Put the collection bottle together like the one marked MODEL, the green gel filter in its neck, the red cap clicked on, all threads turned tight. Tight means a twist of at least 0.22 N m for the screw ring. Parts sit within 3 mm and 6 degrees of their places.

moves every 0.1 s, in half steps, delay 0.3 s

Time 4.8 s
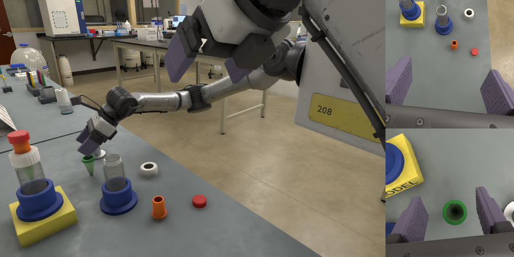C524 R414589417434568468456500590066e503573487 L502516339452570553583515554094e563540270

hold
hold
hold
hold
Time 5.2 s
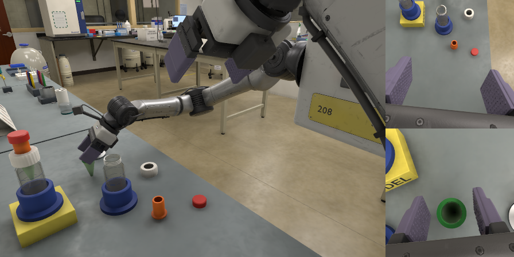C524 R414596417434568468456500590055e504575486 L502516339452570553583515554094e563540270

hold
hold
R507478503
R517452505
R539432511500498500500
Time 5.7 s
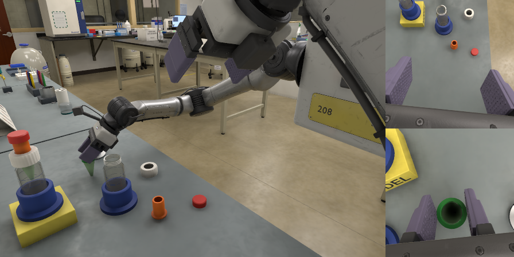C524 R414596417434568468456500590040e504575486 L502516339452570553583515554094e563540270

R559422513500496500500
R572420505500496500500
R576424496500496498500
R576428484500494498500
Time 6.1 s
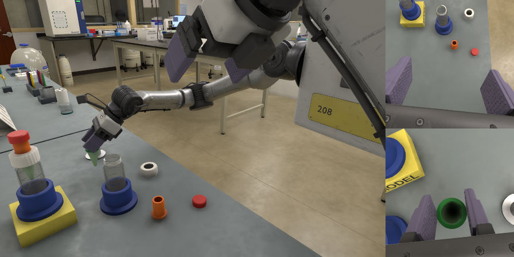C524 R419585419434568467455500589040e505571491 L502516339452570553583515554094e563540270

R577428472500494500500
R571432456500496500500
R566440443500496500500
R551452436500496500500
